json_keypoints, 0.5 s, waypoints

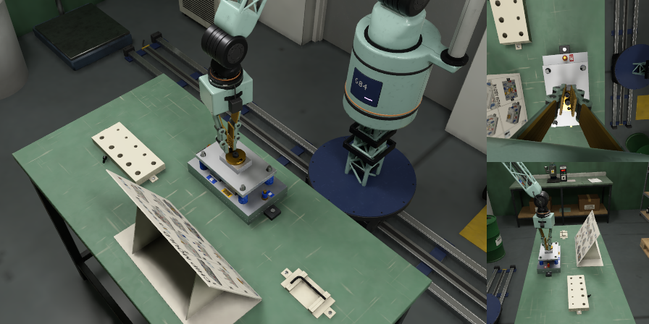R 758 -35 153, 1 0 -100, -97 23 -1, 11. Base. Camera 1390 741 1198, -44 -50 -75, -74 67 -1
{"arm": {"points": [756.6, -35.1, 273.4, 772.9, -38.9, 153.5, 742.2, -31.8, 153.2]}, "base": [0.0, 0.0, 0.000]}

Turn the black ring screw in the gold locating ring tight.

{"arm": {"points": [753.8, -33.2, 273.3, 772.9, -46.1, 153.2, 734.7, -19.7, 153.3]}, "base": [0.0, -0.4, 0.000]}
